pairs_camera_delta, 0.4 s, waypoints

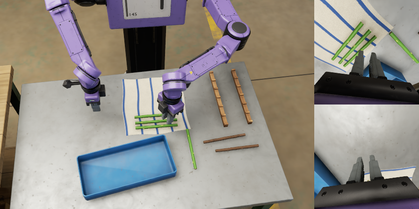R -237 5 1343, 0 55 83, -9 -83 55, 18. L 41 53 1327, -8 61 79, 62 65 -44, 18. Base. Camera 1209, 1 -55 -84

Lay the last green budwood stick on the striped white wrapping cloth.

R: position x=+1 y=-1 z=+0 rotation rx=+0.1 ry=-0.3 rz=-0.1 | L: position x=+56 y=+56 z=-22 rotation rx=-5.8 ry=-23.7 rz=-28.8 | base forward=+0 left=+0 turn_left=+0.0
